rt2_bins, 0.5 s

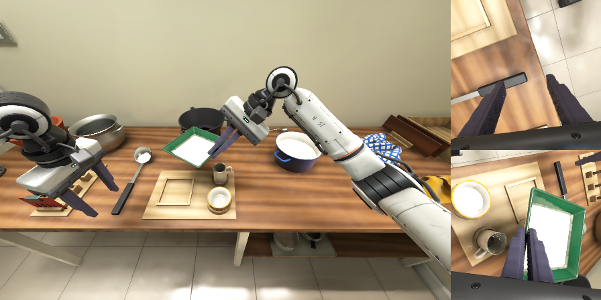R 492 35 173, -2 62 -79, 44 71 55, 6. L 370 337 111, 1 5 -100, -98 20 0, 65. Base. Head 0 42. Camera 154 0 488, 74 0 -67, 0 -100 0

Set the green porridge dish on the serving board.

0 118 148 105 127 126 173 254 128 128 128 128 128 128 125 128 128 128 128 128
